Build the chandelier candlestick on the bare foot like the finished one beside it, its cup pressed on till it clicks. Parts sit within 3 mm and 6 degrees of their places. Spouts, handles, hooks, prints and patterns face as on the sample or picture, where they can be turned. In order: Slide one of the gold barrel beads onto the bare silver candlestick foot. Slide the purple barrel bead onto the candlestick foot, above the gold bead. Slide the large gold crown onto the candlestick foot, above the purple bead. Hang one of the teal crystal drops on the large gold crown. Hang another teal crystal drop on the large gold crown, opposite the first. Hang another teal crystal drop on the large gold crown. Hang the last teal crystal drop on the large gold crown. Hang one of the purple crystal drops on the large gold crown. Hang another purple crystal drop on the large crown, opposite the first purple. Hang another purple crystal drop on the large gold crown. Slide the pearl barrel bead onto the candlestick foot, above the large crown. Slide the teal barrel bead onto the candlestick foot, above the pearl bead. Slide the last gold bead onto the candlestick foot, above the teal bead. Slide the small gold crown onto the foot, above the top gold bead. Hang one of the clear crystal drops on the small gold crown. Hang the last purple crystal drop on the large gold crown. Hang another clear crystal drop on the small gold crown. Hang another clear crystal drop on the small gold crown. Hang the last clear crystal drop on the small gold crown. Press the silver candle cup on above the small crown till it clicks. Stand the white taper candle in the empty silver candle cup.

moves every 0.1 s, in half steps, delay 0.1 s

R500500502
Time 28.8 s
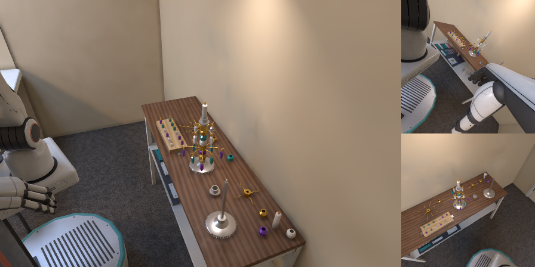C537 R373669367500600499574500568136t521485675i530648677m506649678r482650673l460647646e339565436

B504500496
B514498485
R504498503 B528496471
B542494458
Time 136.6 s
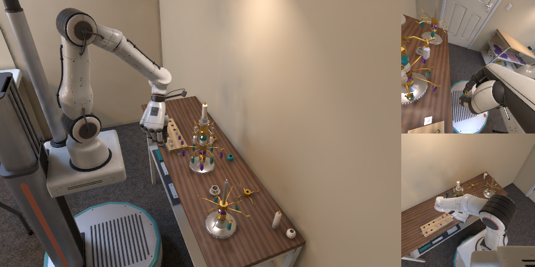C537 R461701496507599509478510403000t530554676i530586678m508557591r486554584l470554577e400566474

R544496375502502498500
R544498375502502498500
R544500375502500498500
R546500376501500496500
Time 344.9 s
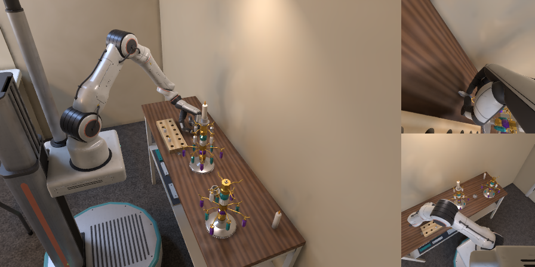C537 R494731557507587451599499512000t525552655i526581657m509562595r486559585l470557577e423595521

hold
hold
R498494498
R498490498
R500484498
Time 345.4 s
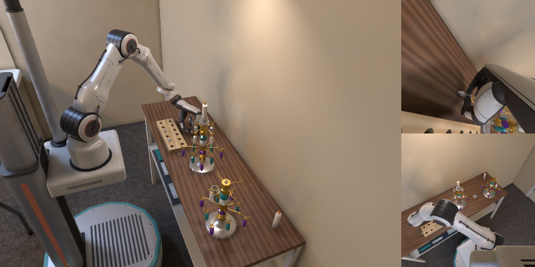C537 R494730557507587451599499512000t525552655i526581657m509562595r486559585l470557577e423595521

R500478498
R500470498
R499464496
R504458491500502500500
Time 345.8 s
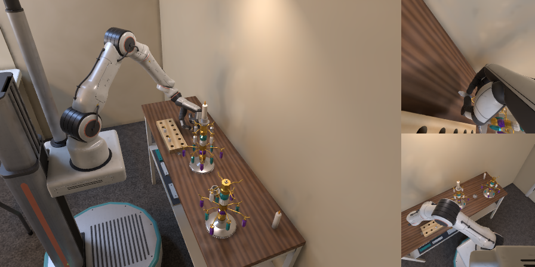C537 R494725557507587451599499512000t525552655i526581657m509562595r486559585l470557577e421593519

R513452483498504502500
R521444473496508503500
R530438465495512503500
R536434456493514504500
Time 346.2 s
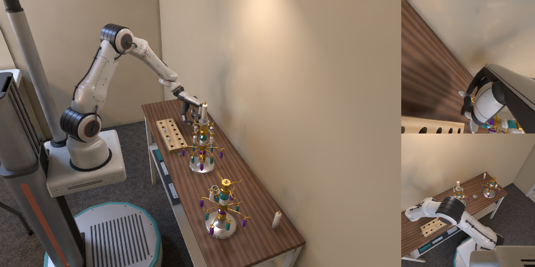C537 R498714553504586449600501508000t525552655i526581657m509562595r486559585l470557577e421588514

R542428448493516504500
R547426439491518506500
R550424435491520506500t500503499i501497499
R553426430491520506500m500501499r500500499l500501499
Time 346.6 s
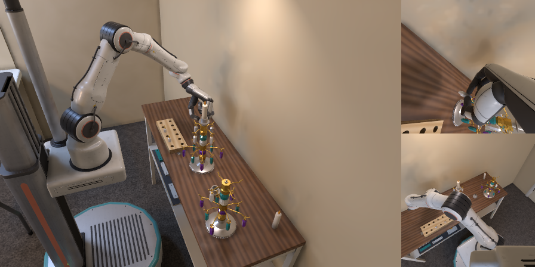C537 R507699541493583445600505495000t525552655i526581657m509562595r486559585l470557577e423584507

R553426428491520506500i501496498m500501498r500500498l500501498
R554430424489522506500t500504498m500501497r500501497
R551434420489522506500l501501498
R550438414489520506500r500501498
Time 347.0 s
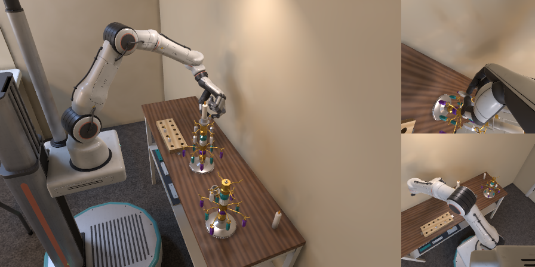C537 R518683525480579442597509479000t525552655i526581657m509563593r486560583l469558575e428583501

R545446411489520508500
R538456408489518508500
R531464404489518506500
R524474399489516506500
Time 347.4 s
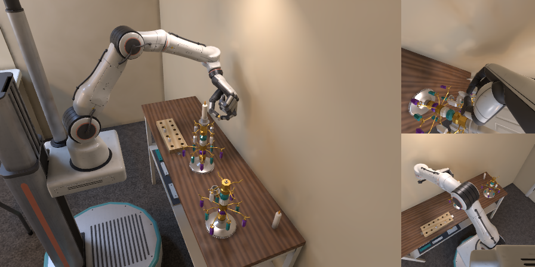C537 R526672506467574442592513464000t525552655i526581657m509563592r486560582l469559574e434585496

R517486394489516506500
R508498390487514507500
R500506390487512507500
R494514391489512506500
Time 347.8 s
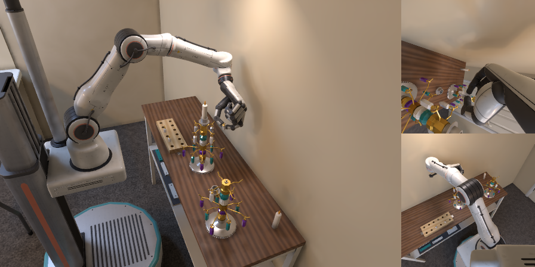C537 R529669483456568441587515452000t525552655i526581657m509563592r486560582l469559574e439585490

R490518390489510506500
R484522391489508504500
R480524394489508504500
R479524398491508504500
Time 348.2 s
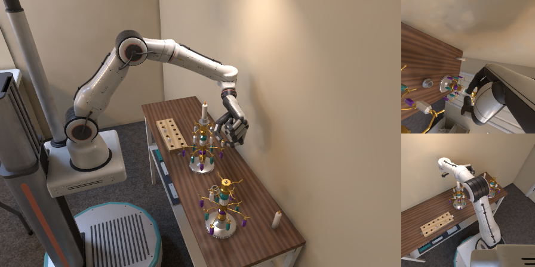C537 R526673459448561441582515444000t525552655i526581657m509563592r486560582l469559574e441584482

R480526404491506504500
R480524414491504504500
R480522424493504504500
R484518440495504503500
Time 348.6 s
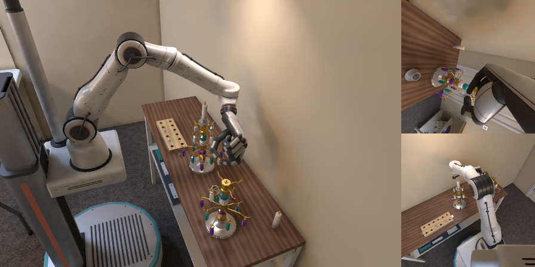C537 R522678439443556440578515439000t525552655i526581657m509563592r486560582l469559574e442584476

R486514454495502503500
R492508471496500501500
R495504487t500502499i500497499
R497500495m500499502r500499502l500499501
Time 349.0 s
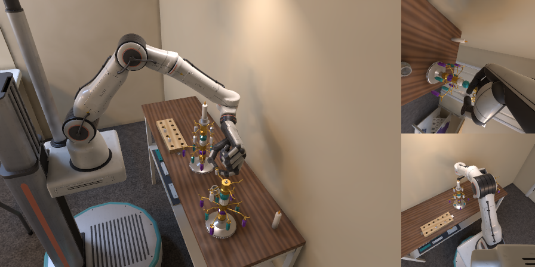C537 R519681430440553440576514437000t525552655i526581657m509563592r486560582l469559574e444585473

Rm500499503l501499502
R498498500r500499503l501499503
Rm500500502
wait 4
R496498501
hold
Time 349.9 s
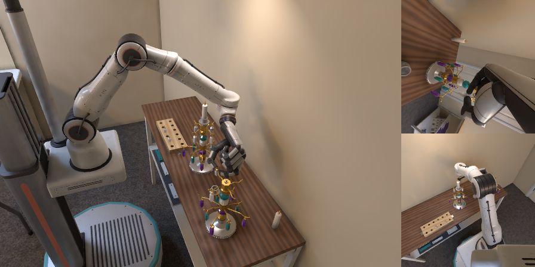C537 R519681430441553439577514437000t525552655i526581657m510562596r486559585l470557577e443585473

hold
hold
R500500498
hold
R502500491
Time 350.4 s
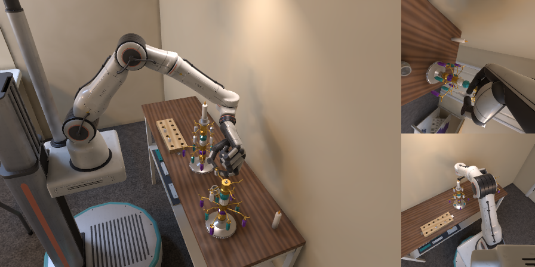C537 R519681430441553439577514437000t525552655i526581657m510562596r486559585l470557577e443584473

R503500487
R505504483
R504508481
R504510481
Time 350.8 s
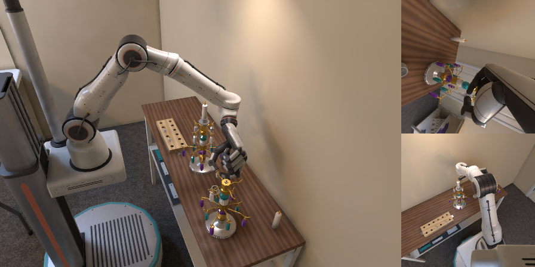C537 R520682427441553440577514437000t525552655i526581657m510562596r486559585l470557577e444585472

R503510485
R502508489
R501506494
hold
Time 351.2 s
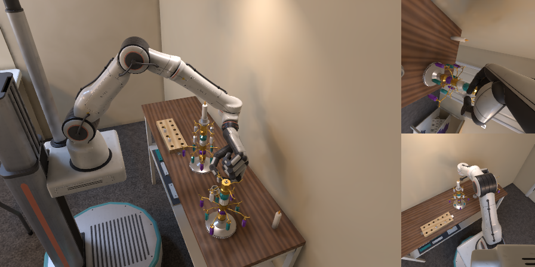C537 R522684424440553439577514437000t525552655i526581657m510562596r486559585l470557577e446586470

R500502498
hold
hold
hold
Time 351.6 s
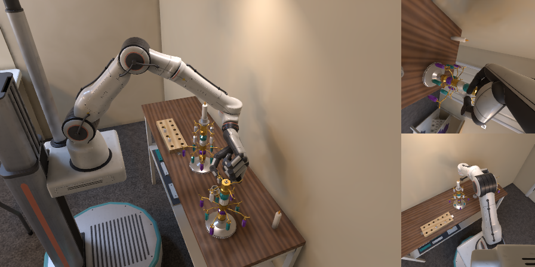C537 R522685424441553439577514437000t525552655i526580657m510562596r486559585l470557577e446587470

Rt500501499i500499499
Rt501500500i500499500
Rt500499500i500501500
Rt500498500i500502500
Rt500497500i500503500
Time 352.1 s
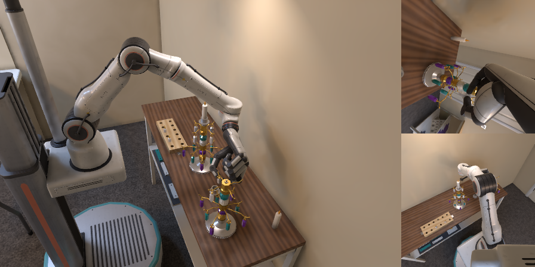C537 R522685424441553439577514437000t525551655i526581657m510562596r486559585l470557577e446587470

Rt500495500i499505500m500500501r500500501l500500501
Rt500491500i499510500m500499504r500500503l500499502
R498498500m500498505
Ri499506500m499500507r500500503l500500502
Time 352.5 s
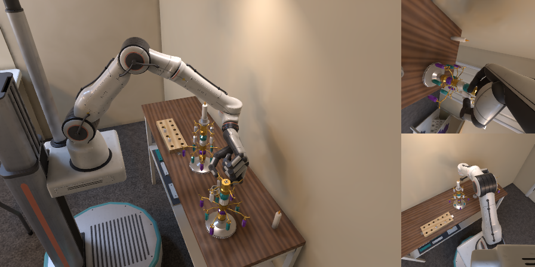C537 R522685424441553439577514437010t525544655i525589657m510562598r486559587l469557579e446587470

Rm499501505r500500503l500500502
Rm499501504l500500502
Rr500500503l500500502
Rr500499502l501500502
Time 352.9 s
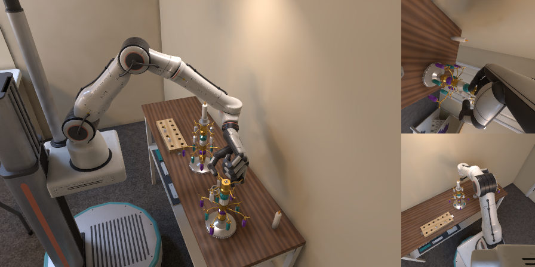C537 R522685424441553439577514437016t525541655i524593657m509562604r486559590l469557581e446587470

Rr500499502l501500502
Rr500499502
Rr500499502l500499501
Rl500499501
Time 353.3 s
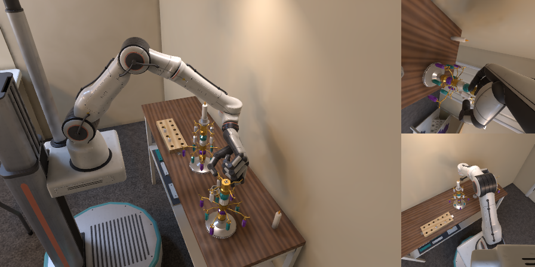C537 R522685424441553439577514437015t525541655i524593657m508561605r486558593l470557583e446587470

hold
hold
hold
hold
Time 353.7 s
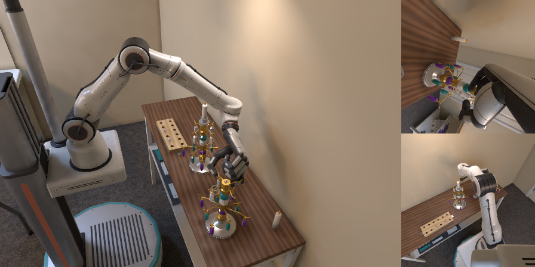C537 R522685424441553439577514437015t525541655i524593657m508561605r486557594l469556584e446587470

hold
R498498500
R501498504
R504498509
R509500512
R511500516
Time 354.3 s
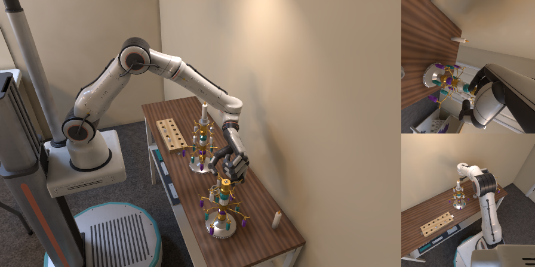C537 R522685425441553439577514437015t525541655i524593657m508561605r486557594l469556584e447587471

R514502520
R512500518
R506500511
hold
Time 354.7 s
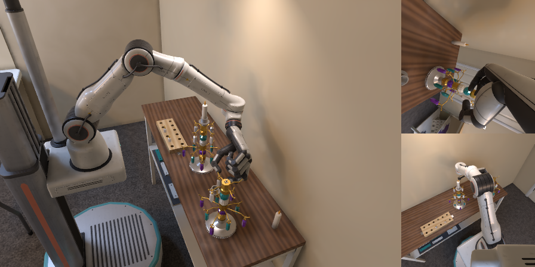C537 R526686429441553439577514437015t525541655i524593657m508561605r486557594l469556584e449589473

hold
hold
R498498498
hold
R498498498
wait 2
Rt500499501i500502502
Rt500490511i498513513
